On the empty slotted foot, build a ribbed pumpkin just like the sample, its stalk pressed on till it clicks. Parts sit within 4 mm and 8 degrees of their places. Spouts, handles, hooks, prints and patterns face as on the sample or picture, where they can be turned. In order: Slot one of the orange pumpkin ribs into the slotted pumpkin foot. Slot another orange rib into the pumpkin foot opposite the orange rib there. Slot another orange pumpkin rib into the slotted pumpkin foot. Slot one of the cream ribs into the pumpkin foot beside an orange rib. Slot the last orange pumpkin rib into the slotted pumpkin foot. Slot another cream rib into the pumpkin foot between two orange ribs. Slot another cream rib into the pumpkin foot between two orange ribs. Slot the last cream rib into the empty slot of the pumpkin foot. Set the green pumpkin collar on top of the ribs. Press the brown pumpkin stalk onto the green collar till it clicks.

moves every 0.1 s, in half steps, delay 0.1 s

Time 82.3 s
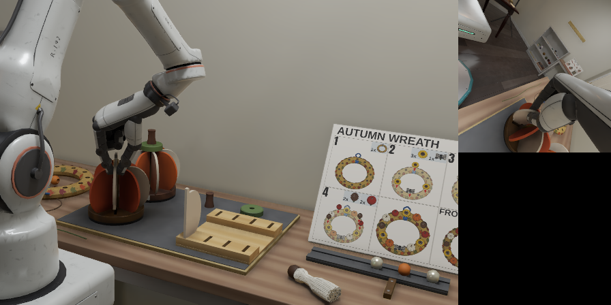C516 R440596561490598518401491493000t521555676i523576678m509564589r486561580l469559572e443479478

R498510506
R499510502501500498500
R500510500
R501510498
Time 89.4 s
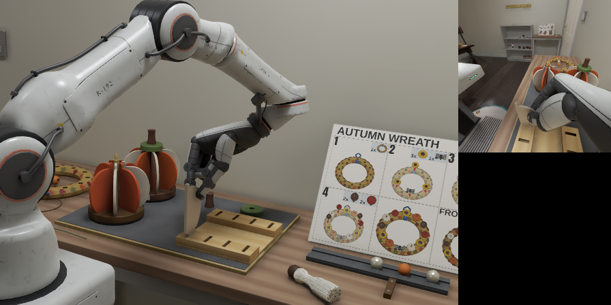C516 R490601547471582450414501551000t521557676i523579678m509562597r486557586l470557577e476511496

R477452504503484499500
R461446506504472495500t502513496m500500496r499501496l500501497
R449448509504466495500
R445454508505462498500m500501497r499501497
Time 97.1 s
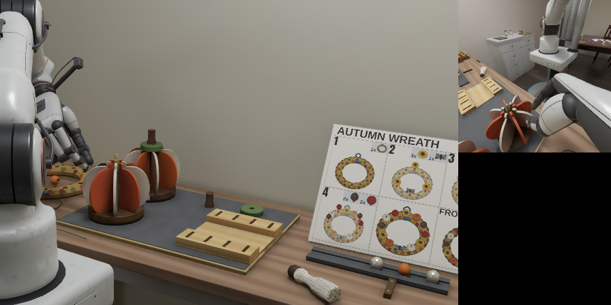C516 R420596576558582501495505400010t521544676i522589678m509562603r486557592l469556581e405513514

R525458502517532505500t500482500i499518500l501500502
R530460501517534505500t501485500i500515500l501500502
R532464500516534504500i500509500l500499502
R535466504516534502500t500495500
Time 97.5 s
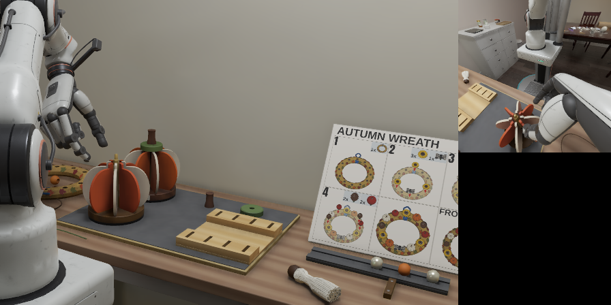C516 R426588577555584498470517406041t521524677i521610678m509562605r486557594l470556584e412507512

R535470504516534502500t500498500
R538472502516534502500l501500500
R540476503516534504500
R542480504514532503500
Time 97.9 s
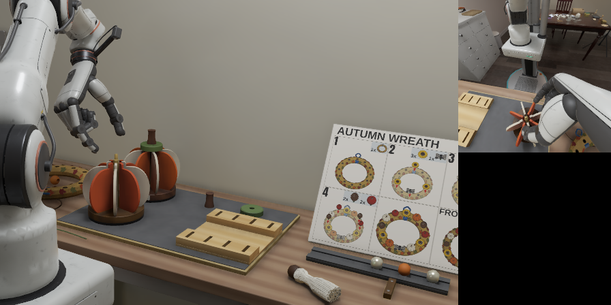C516 R433582578552585494447527419045t522521677i521612678m509562605r486557594l470555585e420503510

R544482503514532502500
R543484505514534502500
R546484504514534503500
R548488504512534503500
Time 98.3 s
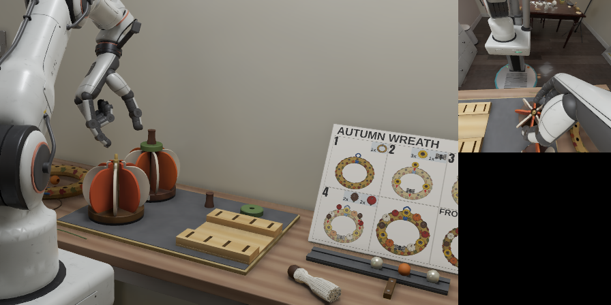C516 R442579579548587490428533439045t522521677i521612678m509562605r486557594l470555585e427501508

R548490504513534501500
R548492504513534501500
R550494505512534503500
R552496506512534503500
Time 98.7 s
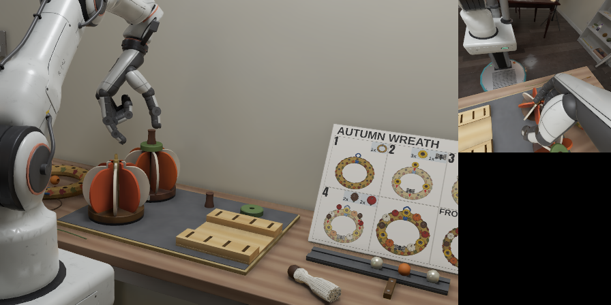C516 R452577581544589485414536463045t522521677i521612678m509562605r486557594l470555585e435499506

R552500504512534503500
R552502504513534501500
R552504504513534501500
R554504505512534503500
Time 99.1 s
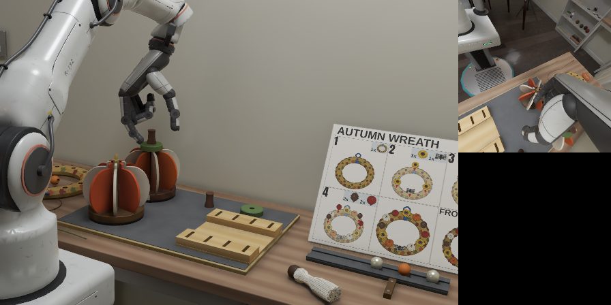C516 R463578582537591481407536490045t522521677i521612678m509562605r486557594l470555585e442498504

R557506504512534503500
R557510504512534503500
R556512506512534503500
R556516506512534503500
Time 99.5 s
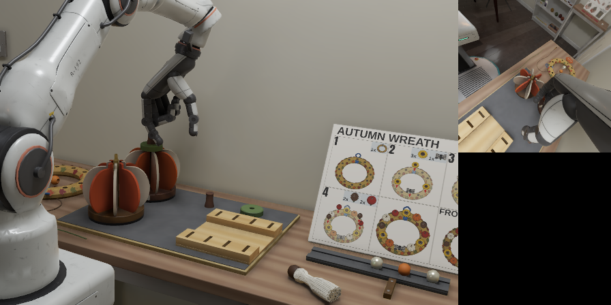C516 R474580584530593479407534518045t522521677i521612678m509562605r486557594l470555585e449498501

R557518504512534503500
R557520504512534503500
R559520504512534503500
R557524504512534503500
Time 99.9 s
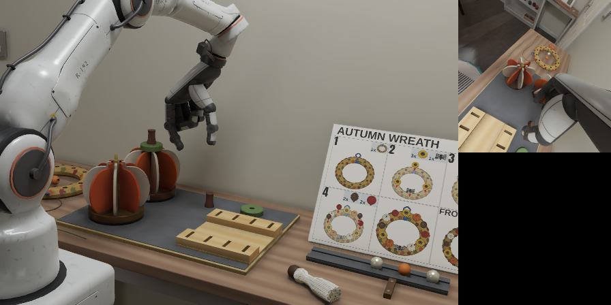C516 R486585586521595479415529544045t522521677i521612678m509562605r486557594l470555585e456498499

R557526504512534503500
R555528503512534503500
R555530503512536503500
R555534503512536503500
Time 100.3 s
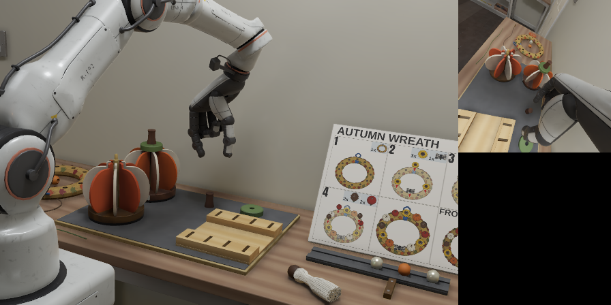C516 R498591588513597482429522567045t522521677i521612678m509562605r486557594l470555585e462499496

R553534502512534503500
R550536503512534503500
R550538503512534503500
R547542502512534503500
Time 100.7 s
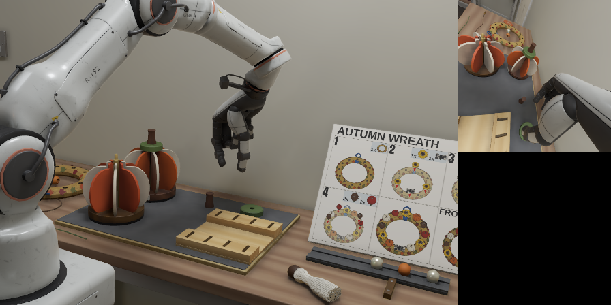C516 R510599589505599487450514585045t522521677i521612678m509562605r486557594l470555585e467501494

R545544501512536503500
R541544499511536505500
R539544501511534505500
R532542500509532504500
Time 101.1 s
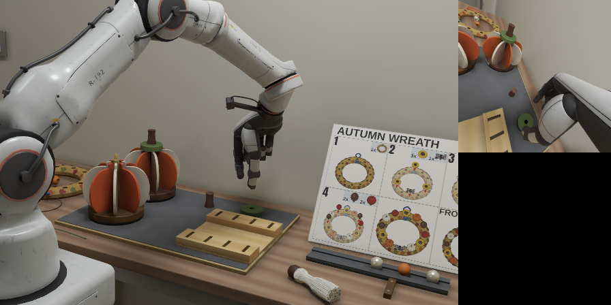C516 R519609590498600493474506596045t522521677i521612678m509562605r486557594l470555585e471502492

R523540501509530506500
R515534500507522505500
R507528499504514502500
R502516501
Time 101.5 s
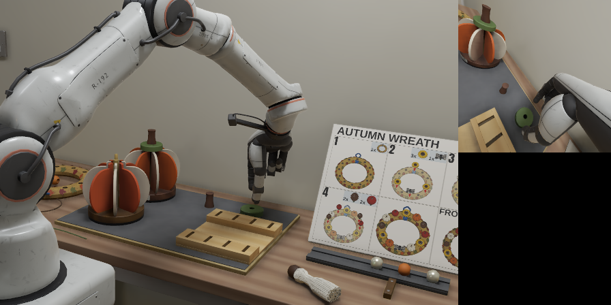C516 R524617591493600499493501600045t522521677i521612678m509562605r486557594l470555585e474505492

R498506499501502498500
hold
hold
hold
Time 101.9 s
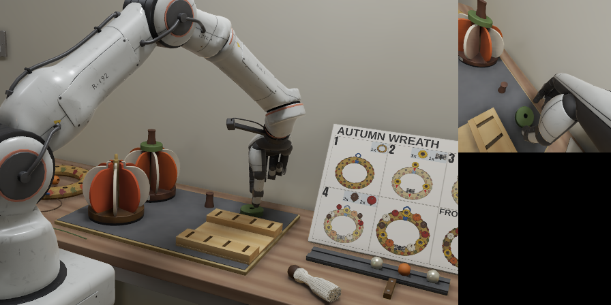C516 R525619591493600500496500600045t522521677i521612678m509562605r486557594l470555585e474505492

hold
hold
R496498500
hold
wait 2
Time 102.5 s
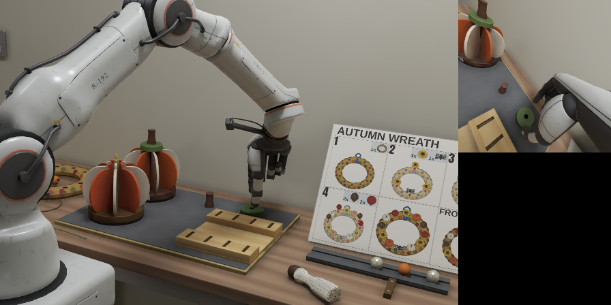C516 R524619591494600499496500600045t522521677i521612678m509562605r486557594l470555585e474505492

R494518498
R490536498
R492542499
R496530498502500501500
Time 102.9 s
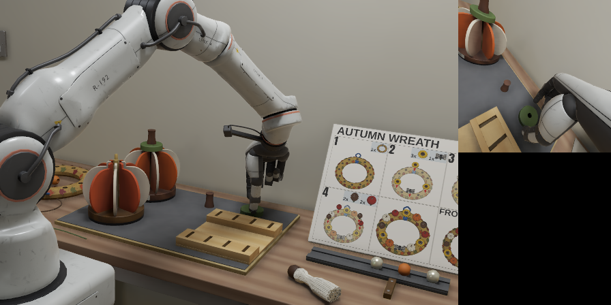C516 R523624591493600499495500600045t522521677i521612678m509562605r486557594l470555585e474506493

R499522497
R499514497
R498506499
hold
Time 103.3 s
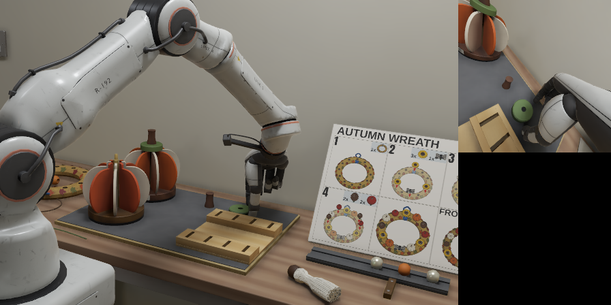C516 R523628591493600500495500600045t522520676i521612678m509562606r486557594l470555585e476508494

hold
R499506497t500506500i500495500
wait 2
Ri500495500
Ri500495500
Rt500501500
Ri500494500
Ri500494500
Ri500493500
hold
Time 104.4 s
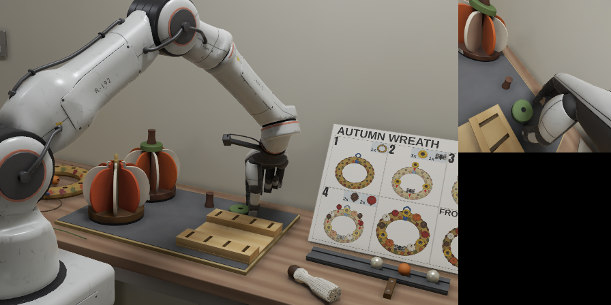C516 R523628592493600500496500600044t522520677i521608679m509562605r486557594l470555585e475509494

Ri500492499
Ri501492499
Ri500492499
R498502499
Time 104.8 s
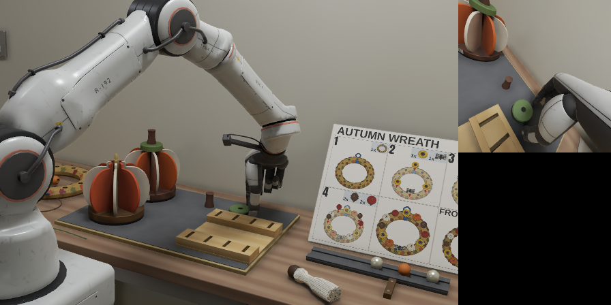C516 R523628592493600500496500600040t522520677i521602678m509562605r486557594l470555585e476509494

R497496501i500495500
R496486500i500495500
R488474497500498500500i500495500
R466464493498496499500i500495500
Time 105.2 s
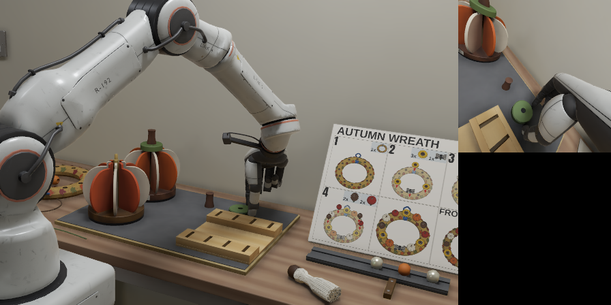C516 R522626592493600500495500600037t522521677i521597678m509562605r486557594l470555585e475508494

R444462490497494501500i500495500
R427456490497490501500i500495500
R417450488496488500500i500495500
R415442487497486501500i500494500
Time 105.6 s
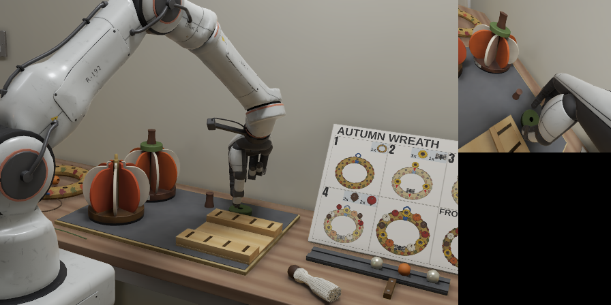C516 R510618589493600498490501599034t522522677i522591678m509562605r486557594l470555585e469500491

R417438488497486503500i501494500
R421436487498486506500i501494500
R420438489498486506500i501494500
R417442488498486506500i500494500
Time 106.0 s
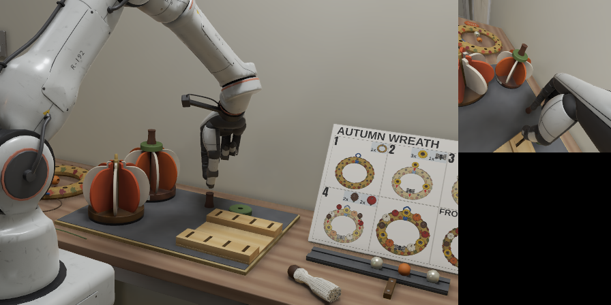C516 R492605587492600496480502598030t522522677i523584678m509562605r486557594l470555585e459489485

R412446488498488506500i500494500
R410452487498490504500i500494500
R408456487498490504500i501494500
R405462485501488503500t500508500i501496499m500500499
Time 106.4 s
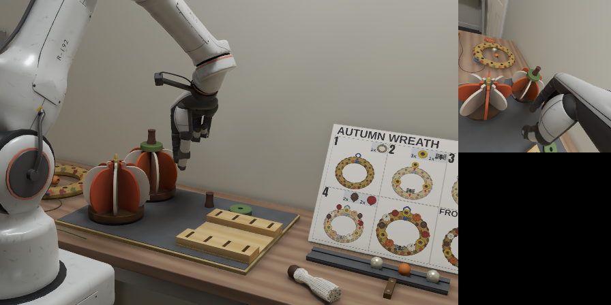C516 R473594584491599495472503596027t522522677i523577679m509562605r486557594l470555585e449481479

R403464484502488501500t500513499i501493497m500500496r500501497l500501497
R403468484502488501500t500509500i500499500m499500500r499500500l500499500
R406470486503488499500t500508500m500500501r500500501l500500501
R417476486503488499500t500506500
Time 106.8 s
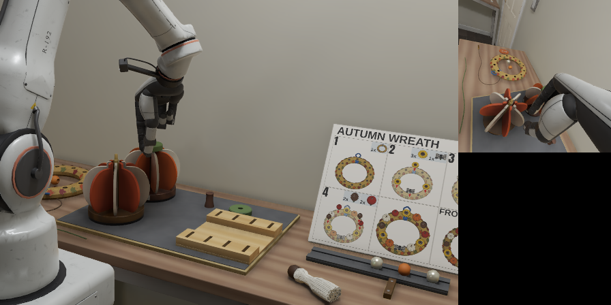C516 R452587580492600496464501593014t522532676i524573678m508562604r486557593l470555584e439475471

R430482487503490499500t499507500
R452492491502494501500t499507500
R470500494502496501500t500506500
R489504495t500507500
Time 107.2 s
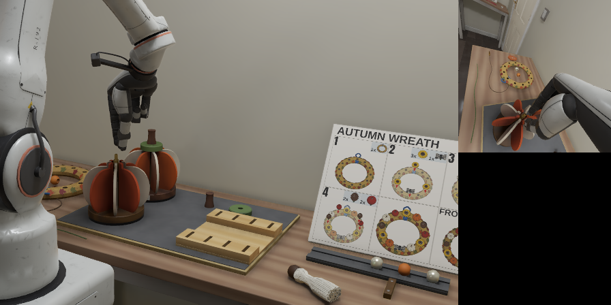C516 R439584578494600497458500591006t521541677i523574679m509562605r486557594l470556585e434473465

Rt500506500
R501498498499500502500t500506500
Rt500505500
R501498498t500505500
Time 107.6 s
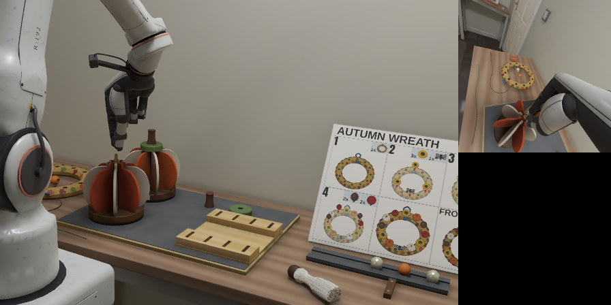C516 R438585578494600497458500591000t522548677i523574679m509562605r486557594l470556585e433473465

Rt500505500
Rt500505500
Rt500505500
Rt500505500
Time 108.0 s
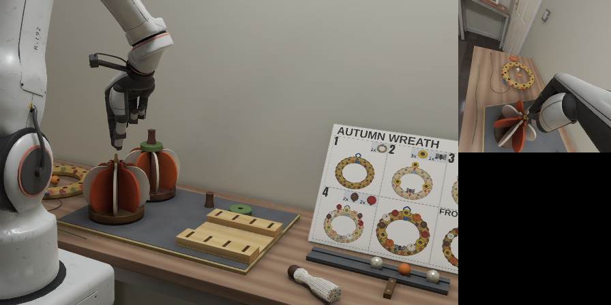C516 R438585578494600497458500591000t522554677i523574679m509562605r486557594l470556585e433473465

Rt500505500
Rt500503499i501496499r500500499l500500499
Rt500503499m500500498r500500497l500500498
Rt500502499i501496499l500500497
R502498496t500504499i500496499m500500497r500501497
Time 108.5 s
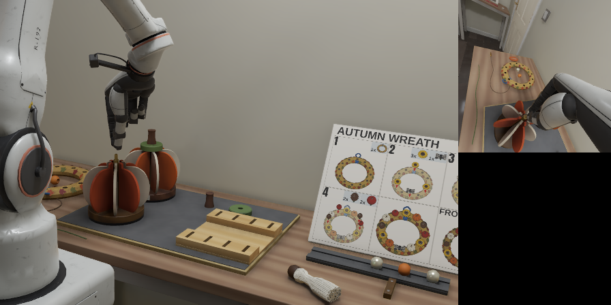C516 R438585578494600497458500591000t522556677i524574679m509562605r486557593l470556584e433473465

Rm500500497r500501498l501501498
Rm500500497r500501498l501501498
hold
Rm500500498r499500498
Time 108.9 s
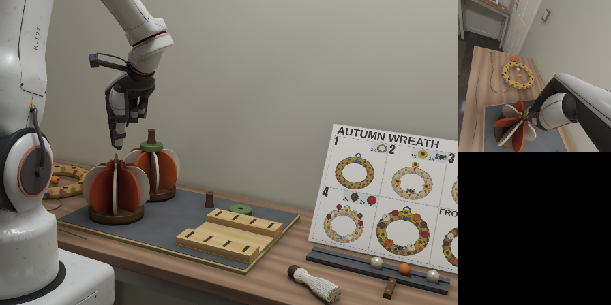C516 R438585578494600497458500591000t521556677i523574679m509562600r486558590l470557581e433473465

Rt500503499i501497499l500500499
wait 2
Rm500500499r500501499l501500499
R511502500t500499499i500500499
R527508502t500484501i498518502m500500502r500500502l501499502
R551516508497500501500t500474501i497531501m500500506r500498504l500500502
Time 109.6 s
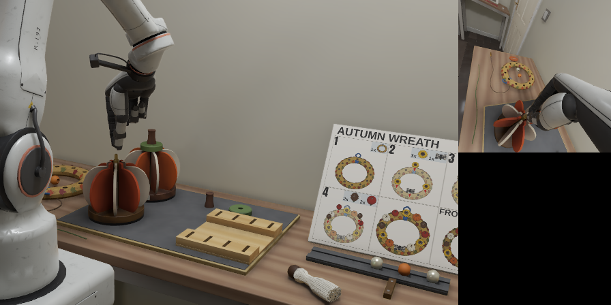C516 R439585578494600497458500591000t522556677i524574679m509562598r486558588l470557579e434473465

R576522514t500468500i498534500m500500507r500498505l500499502
R594530519497498501500t499475499i499520498m500500503r500500503l500500503
R600534519t500486499i500513499m500500502r500501502
R601536517500498500500r500501502
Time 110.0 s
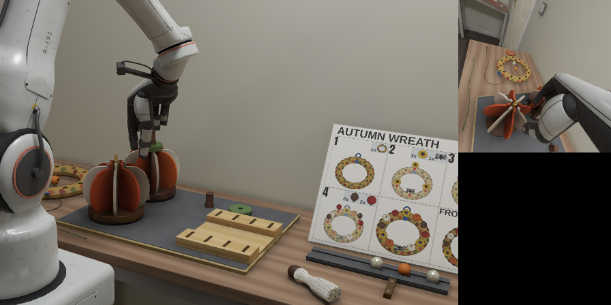C516 R454590581493600495457501590040t521524677i522608679m509562605r486556592l469556582e441477474

R600536515t500499500i500503500r500500501l501499501
R601538513
R599540510
R598540509
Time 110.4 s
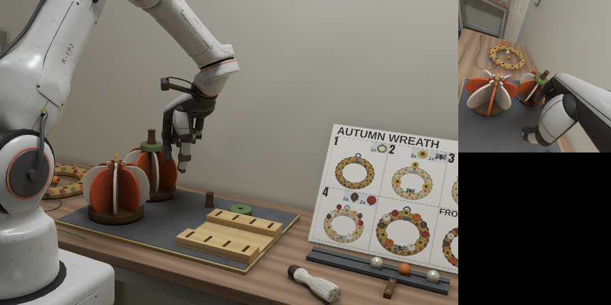C516 R476598586492600495456501590048t521519677i521613678m509562606r486557594l470555584e453486484

R598542508503502499500
R597542507
R597544505
R591542505503502497500
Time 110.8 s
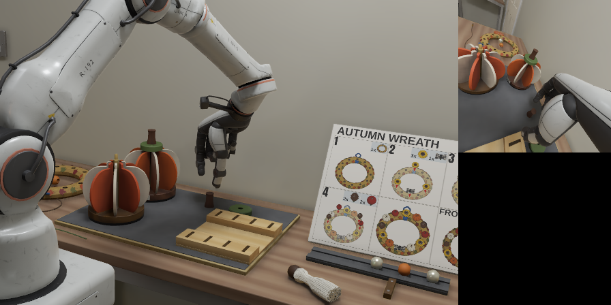C516 R497608589492600495456501590047t521519677i521613678m509562606r486557594l470555584e465497491

R579538502
R558530500502502496500
R535524499502502496500
R517516500
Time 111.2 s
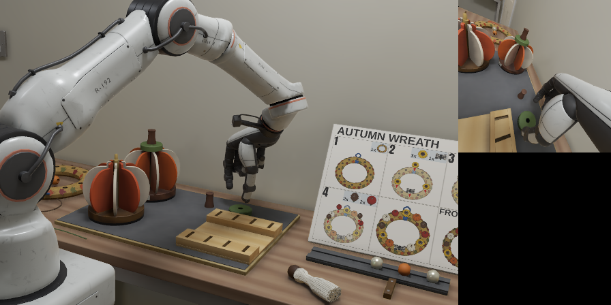C516 R514616590492600496457500590047t521519677i521613678m509562606r486557594l470555584e476509495

hold
hold
hold
hold
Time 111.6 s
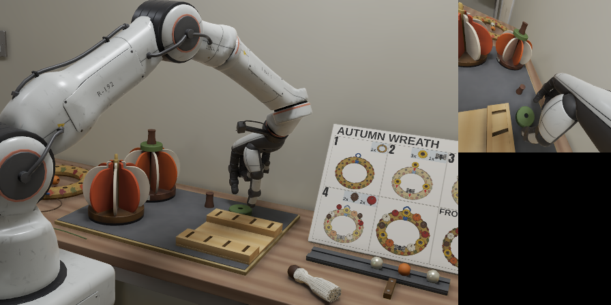C516 R517619590493600497458500591047t521519677i521613678m509562606r486557594l470555584e477511495

hold
hold
hold
R498498499
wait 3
R495516496
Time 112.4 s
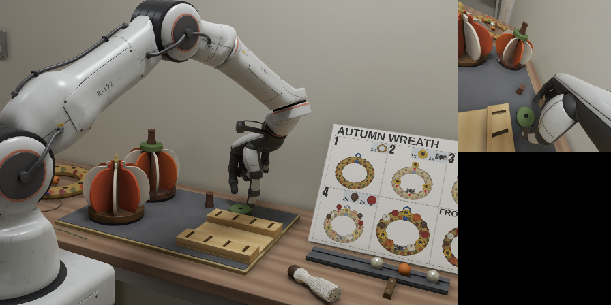C516 R517619590493600497458500591047t521519677i521613678m509562606r486557594l470555584e477511495

R493534497
R493538497
R496530498
R497522497
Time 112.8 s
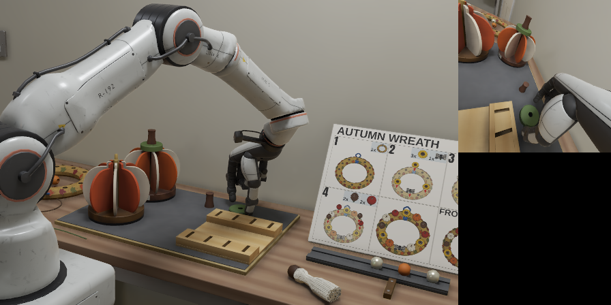C516 R516625590493600497458500591047t521519677i521613678m509562606r486557594l470555584e477513496

R499516497
hold
R499502497
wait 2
R499504497t500506500i499495500
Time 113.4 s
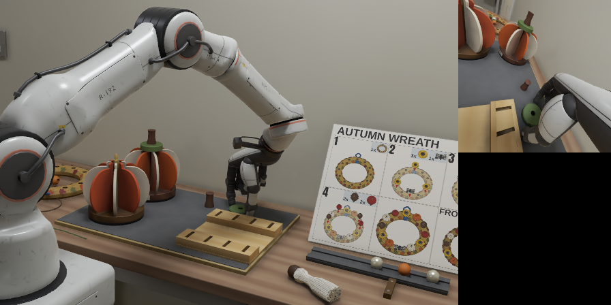C516 R515628590493600497458500591046t521520677i521612678m509562606r486557594l470555584e478514497

hold
R499506497i500495500
Rt500505500i500494500
R499506497t500505500
Rt500505500
Rt500506500i500493500
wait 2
Rt500506499i500492499
Ri500491499
hold
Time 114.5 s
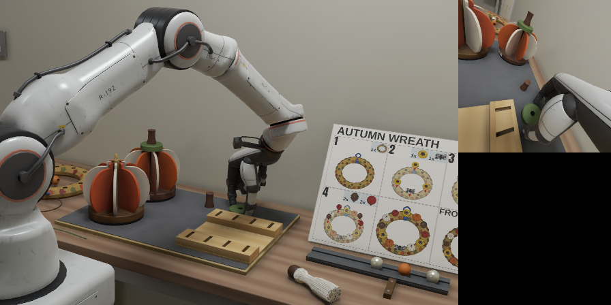C516 R516628590493600497458500591039t521525677i521608679m509562606r486557594l470555584e478514497

Rt501500500i501497499
R499502497t500503500i501494499m500500499r500500499
R499496497t501507499i502490498m500499495r500500496l500501497
R494484498i501491499l501501496
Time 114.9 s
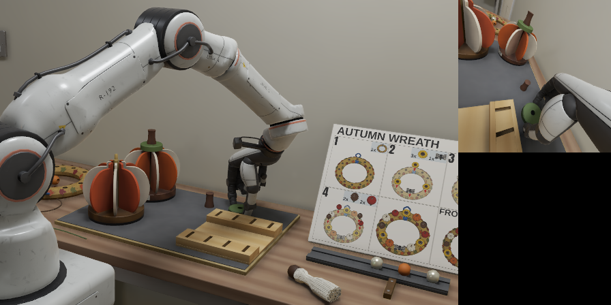C516 R516628590493600497458500591035t521528676i521606678m509562606r486557594l470555584e478515497

R489470495500498500500t501508499m500500495r500500496
R469456492499496502500m500500495r500500496l501501496
R447444487497492503500r500500496
R431434483497488503500m500500496r500501496l500501497
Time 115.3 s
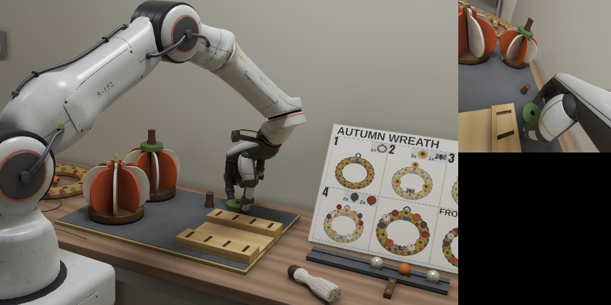C516 R513622589493600497456500590034t522528676i521604678m509562599r486557589l470556580e476510495

R423428482497486503500m500500496r500501496l500501497
R421426483497486503500
R417426486497484503500m500500496r500501496l500501497
R417430488498484504500
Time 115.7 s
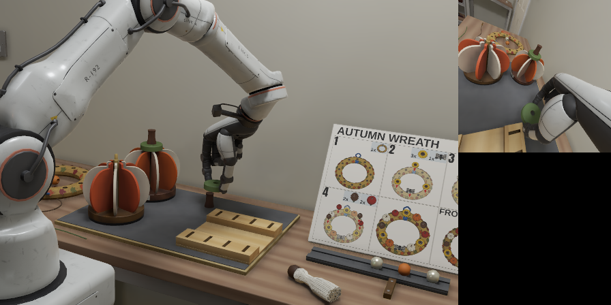C516 R497608585492600494448501586034t522527676i521604678m509561594r486557584l470558576e466498491

R411434490498484504500m500501497r499501497l500501497
R407444490499484502500
R400452492499486502500m500502498r499502498
R398462491499488502500
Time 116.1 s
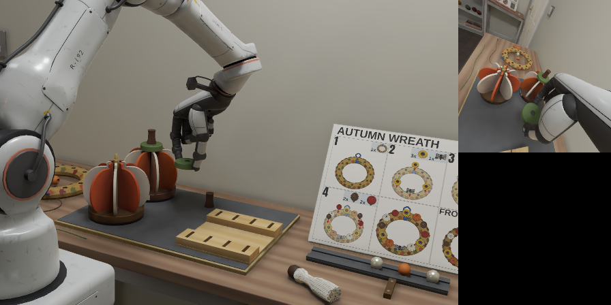C516 R478594583493599493439501579035t522528676i521604678m509562590r486558581l469559573e456488486

R397468488500488500500
R396472486500488500500
R396472486502488501500
R406478486504488500500
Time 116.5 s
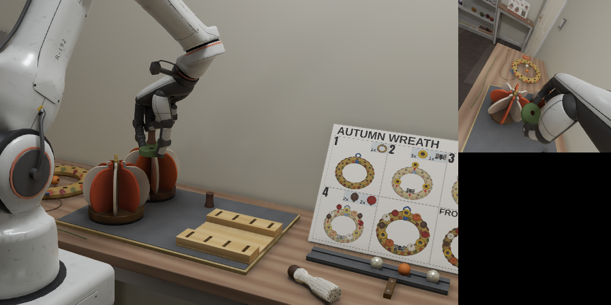C516 R456587580494600493432501573035t522528676i521604678m509564589r486560580l469559572e445480480

R421484487504490500500
R445494491502494501500
R468500494499496502500
R487502495
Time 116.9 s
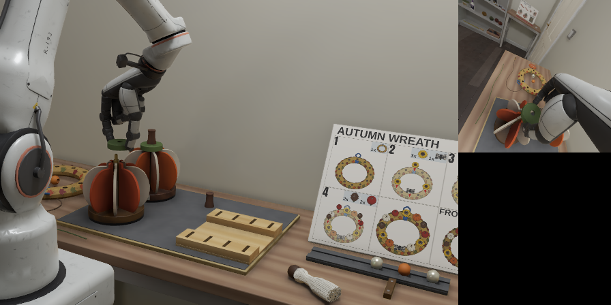C516 R439584578496600495427501568035t522528676i521604678m509564589r486560580l469559572e438476474

hold
hold
R501498498502500501500
hold
